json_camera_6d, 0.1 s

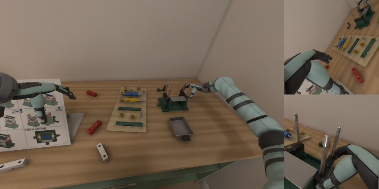R 284 1 640, -58 68 45, -18 -65 74, 70, tips 13 -3 105, 20 80 105, 5 79 105. L -263 41 304, -2 72 69, -27 66 -70, 81, tips 13 11 103, 21 -89 104, 5 -90 105. Base. Camera 477, 4 -78 -63
{"right": {"position": [0.284, 0.001, 0.640], "rotation": [-0.794, -0.343, -0.502, -0.184, -0.651, 0.736], "gripper": 0.070, "thumb": [0.013, -0.003, 0.105], "index": [0.020, 0.080, 0.105], "middle": [0.005, 0.079, 0.105]}, "left": {"position": [-0.263, 0.041, 0.304], "rotation": [0.961, 0.202, -0.187, -0.275, 0.659, -0.700], "gripper": 0.081, "thumb": [0.013, 0.011, 0.103], "index": [0.021, -0.089, 0.104], "middle": [0.005, -0.090, 0.105]}, "base": [0.000, 0.000, 0.000]}

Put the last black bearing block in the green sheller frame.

{"right": {"position": [0.282, 0.008, 0.645], "rotation": [-0.787, -0.351, -0.508, -0.184, -0.653, 0.735], "gripper": 0.055, "thumb": [0.013, 0.017, 0.106], "index": [0.019, 0.069, 0.106], "middle": [0.005, 0.069, 0.105]}, "left": {"position": [-0.263, 0.041, 0.304], "rotation": [0.961, 0.202, -0.187, -0.275, 0.659, -0.700], "gripper": 0.081, "thumb": [0.013, 0.011, 0.103], "index": [0.021, -0.089, 0.104], "middle": [0.006, -0.090, 0.105]}, "base": [0.000, 0.000, 0.000]}
